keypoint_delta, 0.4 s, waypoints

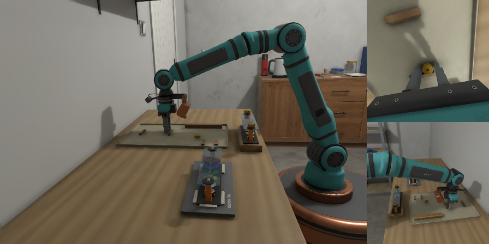R -87 341 1090, 0 100 0, 17 0 99, 32. Camera 1160, -1 27 96, 100 5 0

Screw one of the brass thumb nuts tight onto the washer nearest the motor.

R500492500506500531495500468
